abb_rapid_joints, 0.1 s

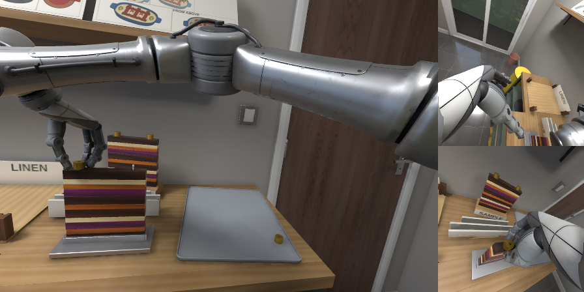R joints 105 19 -94 66 87 -104 135, 742 -25 218, 0 0 -100, 30 -95 0, 25, tips 15 30 133, 26 73 136, 6 71 135, -11 66 131. L joints 93 82 -59 125 -108 88 -22, 574 228 371, 64 -49 -59, -36 -87 33, 104, tips 9 10 133, 25 -112 135, 7 -113 135, -11 -113 131. Torso joints 716. Base. Camera 195 89 386, 66 -72 -21, -72 -69 9
T_ROB_R: MoveAbsJ [104.7,19.0,-93.6,65.7,86.8,-104.5,135.3], vmax, fine, tool0;
T_ROB_R: g_MoveTo 24.9;
T_ROB_R: Set_thumb [15.3,30.4,133.4];
T_ROB_R: Set_index [26.1,72.5,135.7];
T_ROB_R: Set_middle [6.3,70.6,134.9];
T_ROB_R: Set_ring [-11.3,66.3,131.4];
T_ROB_L: MoveAbsJ [93.1,82.2,-59.4,124.9,-107.9,87.9,-22.4], vmax, fine, tool0;
T_ROB_L: g_MoveTo 103.7;
T_ROB_L: Set_thumb [8.8,9.9,133.1];
T_ROB_L: Set_index [24.9,-112.5,134.8];
T_ROB_L: Set_middle [6.5,-112.5,135.3];
T_ROB_L: Set_ring [-11.4,-113.3,131.3];
Set_torso [716.0];
Set_base [0.0,0.0,0.0];

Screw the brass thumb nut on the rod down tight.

T_ROB_R: MoveAbsJ [104.8,25.0,-94.4,77.6,81.0,-96.6,126.4], vmax, fine, tool0;
T_ROB_R: g_MoveTo 33.2;
T_ROB_R: Set_thumb [14.7,26.7,133.5];
T_ROB_R: Set_index [24.1,77.5,134.7];
T_ROB_R: Set_middle [6.5,76.0,134.8];
T_ROB_R: Set_ring [-11.3,75.3,131.4];
T_ROB_L: MoveAbsJ [93.0,82.0,-59.5,125.1,-108.0,88.1,-22.1], vmax, fine, tool0;
Set_torso [717.8];
